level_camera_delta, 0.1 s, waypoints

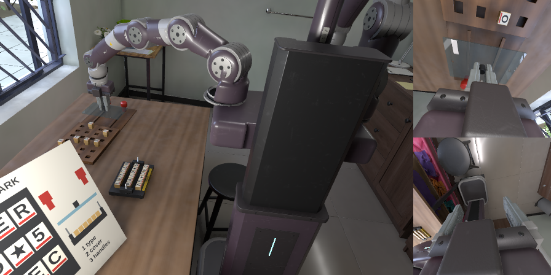R 468 382 1014, 0 100 0, 100 0 -8, 94. L -378 592 1088, 3 99 15, -99 0 16, 15. Base. Camera 661, 5 54 84, 100 -10 0

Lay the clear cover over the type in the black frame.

R500500499500500500500 L510470490499500500496 B500500500
